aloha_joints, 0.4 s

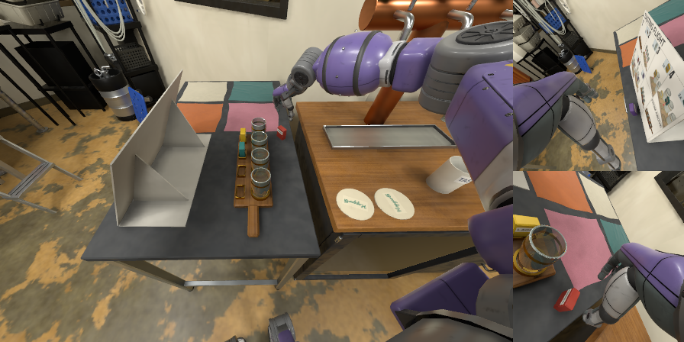R joints 122 46 -115 71 75 -41 19, 673 -328 968, 6 -25 -97, 97 24 0, 38, tips 15 10 124, 15 83 125, 6 44 74, -10 40 66. L joints 95 68 -32 120 76 -102 40, 450 300 1183, 0 0 -100, -100 0 0, 96, tips 15 12 123, 21 -106 124, 4 -106 125, -13 -107 122. Torso joints 447. Base. Head -20 50. Camera 152 -26 1327, 61 -22 -77, -34 -94 0
[1.661, 1.188, -0.551, 2.091, 1.330, -1.786, 0.702, 1.00, 0.015, 0.012, 0.123, 0.021, -0.106, 0.124, 0.004, -0.106, 0.125, -0.013, -0.107, 0.122, 2.136, 0.803, -2.002, 1.246, 1.313, -0.722, 0.325, 0.40, 0.015, 0.010, 0.124, 0.015, 0.083, 0.125, 0.006, 0.044, 0.074, -0.010, 0.040, 0.066, 0.447, 0.000, 0.000, 0.000, -0.348, 0.871]

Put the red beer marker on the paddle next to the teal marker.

[1.661, 1.188, -0.551, 2.091, 1.330, -1.786, 0.702, 1.00, 0.015, 0.012, 0.123, 0.021, -0.106, 0.124, 0.004, -0.106, 0.125, -0.013, -0.107, 0.122, 2.051, 0.782, -1.999, 1.209, 1.259, -0.657, 0.364, 0.40, 0.015, 0.010, 0.124, 0.015, 0.083, 0.125, 0.006, 0.043, 0.073, -0.010, 0.040, 0.066, 0.447, 0.000, 0.000, 0.000, -0.349, 0.869]
